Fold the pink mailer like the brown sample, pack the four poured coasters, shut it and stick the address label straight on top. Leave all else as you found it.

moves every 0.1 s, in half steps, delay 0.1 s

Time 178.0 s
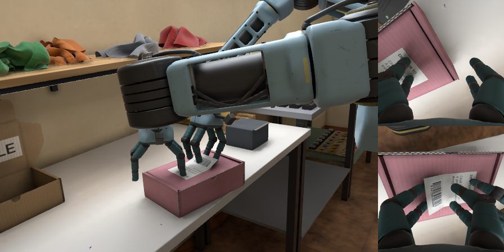C518 R505585455483597485425477438038t518468630i519522630m481521630r481470630e573483470 L476588441496600501402497483100t519557631i519440630m481440630r481557631e488523366

R522496518t500499502i500511503m500512503r500496502e504498507 Li500504501
R520494518m500517504r500488503e510496515 Li500504501m500506502
R517494515r500483504e511496513 Li500505501
Rt500498500r500489502e506498508 Li500507502m500509502
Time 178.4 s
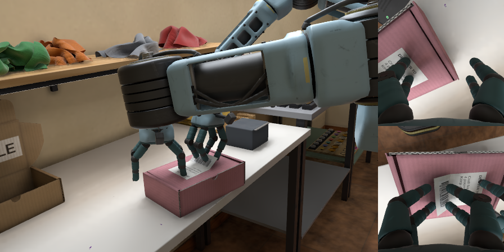C518 R507585458489599491424486437030t518475631i519520630m481520630r481481630e573482469 L476588442497600500402497483101t519557631i519439630m481439630r481557631e488523366

Ri500503500r500497500 Li500507502
Rr500501500 Li500507502m500509502
Li500507502m500509503
Lm500510503
Li500508502
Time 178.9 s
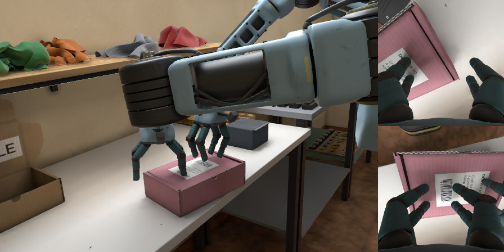C518 R509584459489599491424486437039t518473631i519528631m481527631r481472632e574482470 L477588442496600501402497483099t519557631i519441631m481441631r481557631e488523366

Lm500511503
R499500502 Li500509502
Lm500512503
hold
L497514495i500509502
Li500509502m500513502
hold
Li500510502
R505496503499500502500 L499510496m500513503
R531480525494500509500 L506492502m500513503
R560460549488498515500e586468574 L518476511496498507500
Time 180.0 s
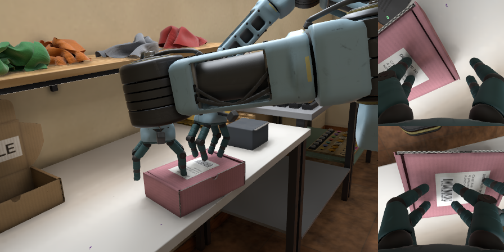C518 R509584459489599491424485437039t518473631i519528631m481527631r481472632e574482470 L477588442497600500402497483098t519557631i519443631m481442631r481557631e488523366

R580440567481498524500e628466602 L538470529e510482532
R591430572476498527500e655480611 L557476544i500499500m500505501e515484545
R595424571474500528500e677506613 L554494539499500504500i500494499m500494499
R593424570473500530500e693540609 L535514524i500493498m500490498
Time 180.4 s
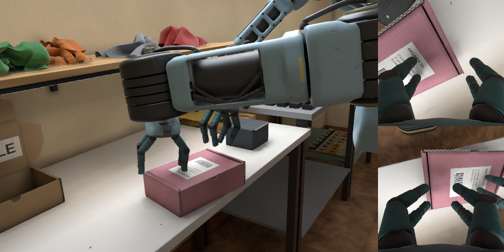C518 R518577468479596482427472438039t518473631i519528631m481527631r481472632e590476483 L481585445494600499402494482090t519557631i519451633m481453633r481557631e489521370

R589424569473500530500e702574595 L516526510
R584428568476500529500e698600573 L505524503i500497499
R575436561479500525500e672606545 L502500501m500497499
R564448554482500520500e633594523 L509482504
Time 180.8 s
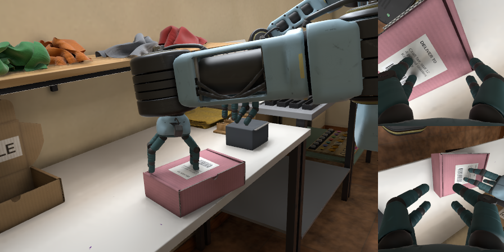C518 R532564479463588469433452444039t518473631i519528631m481527631r481472632e622484499 L486587449493600499402493482096t519557631i519444631m481445632r481557631e491522373

R544468536488500513500e585564508 L531476523
L548480538
L545498535
L529516522
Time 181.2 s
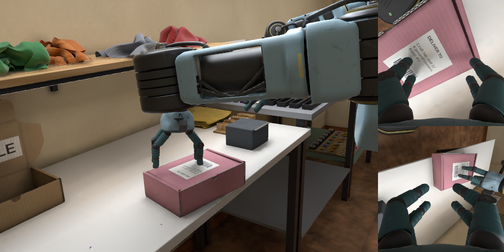C518 R540558486455581462438441448039t518473631i519528631m481527631r481472632e639496502 L489584452493600499402493482097t519557631i519444631m481443631r481557631e492521376

L514526508
R501498498 L506522502
L502498499
L500468494t500507500i500493500m500493500r500507500
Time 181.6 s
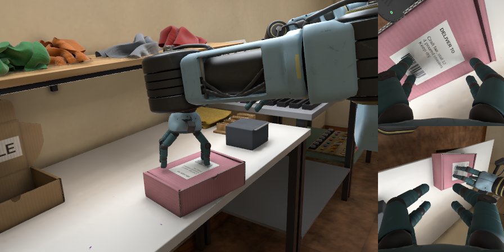C518 R540558486455581462438441448039t518473631i519528631m481527631r481472632e640496502 L493587455493600499402493482097t519557631i519444631m481443631r481557631e494522379

L492432477500494500500t500509500i500490500m500489500r500509500
L481406454501484498500t500508500m500492500r500508500
L470400424503466497500
L467406398503452495500i500499500
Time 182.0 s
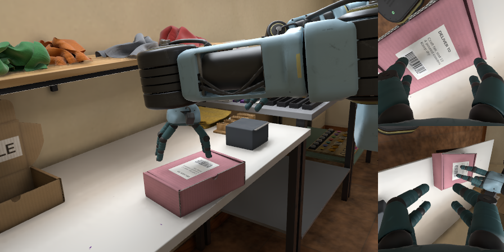C518 R540558486455581462438441448039t518473631i519528631m481527631r481472632e640496502 L492579453494600499402493479112t519565631i519435631m481434631r481564631e492519376

L465414381504442493500e459468388
L465420375502438492500e467468384
L468432386502444492500
L476444405500454492500
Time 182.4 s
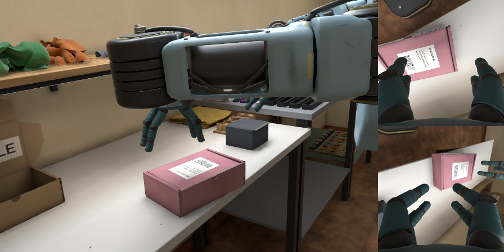C518 R540558486455581462438441448039t518473631i519528631m481527631r481472632e640496502 L486565436497600500412497453112t518566631i519434631m481434631r481566631e485514360

L485464438500470494500
L492480467
hold
hold
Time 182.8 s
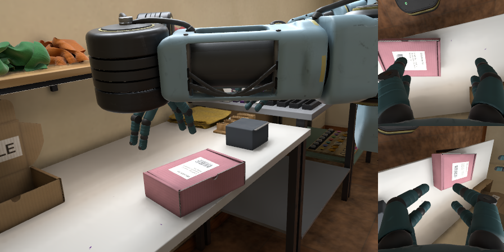C518 R540558486455581462438441448039t518473631i519528631m481527631r481472632e640496502 L483558425500600501423500436112t518566631i519434631m481434631r481566631e483512348

L501498496
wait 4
R503498497
hold
hold
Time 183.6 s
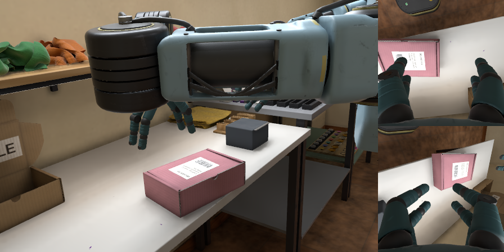C518 R540558486455581462438441448039t518473631i519528631m481527631r481472632e640496502 L483558424500600500423500436112t518566631i519434631m481434631r481566631e483512348

hold
hold
hold
hold
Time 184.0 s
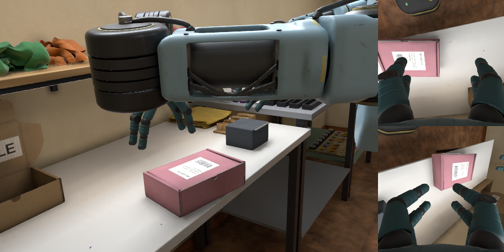C518 R540557486455581462438441448039t518473631i519528631m481527631r481472632e640496502 L483558424500600500423500436112t518566631i519434631m481434631r481566631e483512348

hold
hold
hold
hold
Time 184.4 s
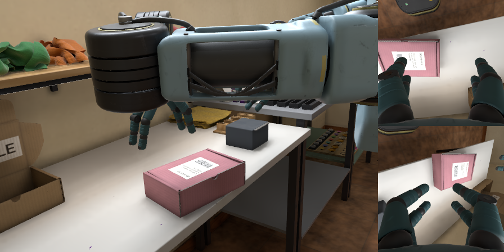C518 R540557486455581462438441448039t518473631i519528631m481527631r481472632e640496502 L483558424500600500423500436112t518566631i519434631m481434631r481566631e483512348

done
